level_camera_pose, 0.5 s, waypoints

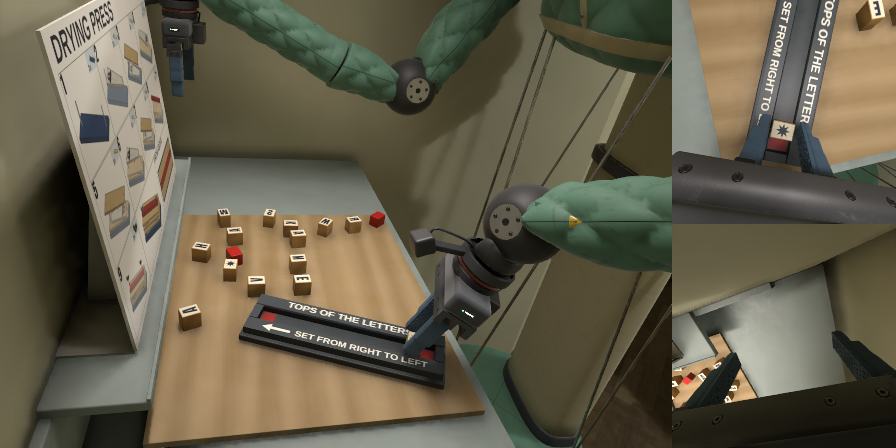R -276 272 958, 0 100 0, -9 0 100, 110. L 153 431 459, -39 92 8, 21 0 98, 33. Camera 487, 6 51 86, 99 -11 0
R431568490500600500491500600110 L538608365461592508521500598033

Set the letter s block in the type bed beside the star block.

L538605365461592508521500598041
